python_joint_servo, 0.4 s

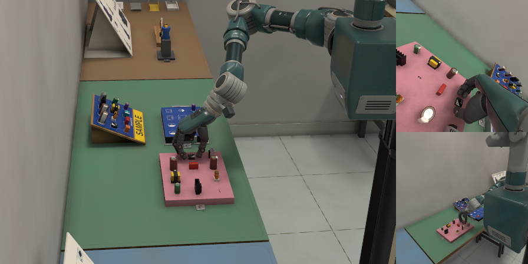R joints 85 47 -113 123 -149 67 -87, 478 -90 37, 1 0 -100, 100 6 1, 27, tips 15 26 125, 24 68 126, 6 68 125, -10 40 66, -21 39 60. Torso joints 678. Base. Camera 575 1558 954, -6 -89 -46, -100 6 3
arm.servo_j([1.477, 0.819, -1.972, 2.155, -2.603, 1.162, -1.522])
arm.gripper.move(0.027)
arm.move_thumb(0.015, 0.026, 0.125)
arm.move_index(0.024, 0.068, 0.126)
arm.move_middle(0.006, 0.068, 0.125)
arm.move_ring(-0.010, 0.040, 0.066)
arm.move_little(-0.021, 0.039, 0.060)
torso.move(0.678)
base.move(0.000, 0.000, 0.000)

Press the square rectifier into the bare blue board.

arm.servo_j([1.472, 0.817, -1.975, 2.145, -2.604, 1.153, -1.526])
arm.gripper.move(0.001)
arm.move_thumb(0.015, 0.036, 0.124)
arm.move_index(0.024, 0.058, 0.125)
arm.move_middle(0.006, 0.059, 0.125)
arm.move_ring(-0.010, 0.040, 0.065)
